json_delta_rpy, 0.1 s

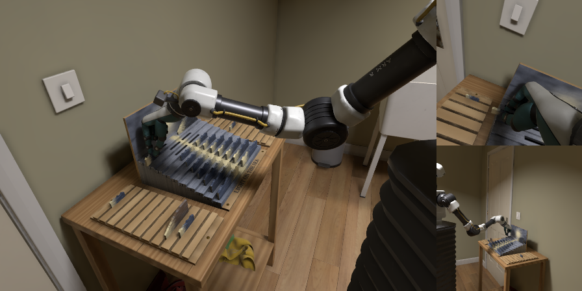R 589 -416 973, 23 21 -95, 82 -57 7, 0, tips 15 37 124, 16 52 126, 6 44 65, -10 41 58, -21 40 53. Base. Camera 416 215 1354, -1 -86 -52, -100 5 -6

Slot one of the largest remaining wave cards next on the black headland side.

{"arm": {"position": {"x": -16.2, "y": -22.4, "z": 0.4}, "rotation": {"roll": -0.5, "pitch": 0.7, "yaw": -0.1}}}
